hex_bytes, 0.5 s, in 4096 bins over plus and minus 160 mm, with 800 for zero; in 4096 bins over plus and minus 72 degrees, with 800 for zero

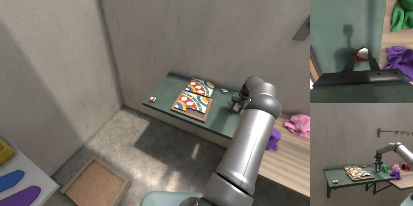R 555 641 595, 0 100 0, 91 0 -42, 41. Camera 666, 0 70 72, 100 0 0

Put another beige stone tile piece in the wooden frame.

70161261D800800800AE4
